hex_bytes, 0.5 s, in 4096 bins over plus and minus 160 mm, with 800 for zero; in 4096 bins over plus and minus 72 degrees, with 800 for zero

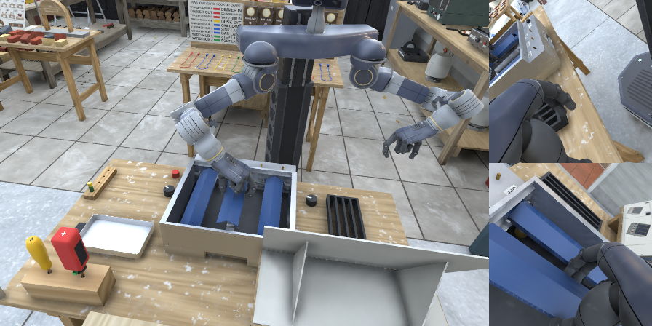R -3 616 666, 0 100 -4, 99 0 -15, 53, tips 15 12 125, 24 80 125, 6 80 125, -10 42 56, -22 42 51. L 551 589 846, 0 100 0, 99 0 -15, 66, tips 15 -6 125, 24 -87 126, 6 -87 125, -10 -40 66, -21 -39 60. Base. Camera 761, 2 61 79, 100 -4 0

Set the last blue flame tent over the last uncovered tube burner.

8468078CE7FD7E37FE9AD8008008008008008008008008008008008008008008008008008008008008004F4800800800800800800800800800800800800800800800800800800
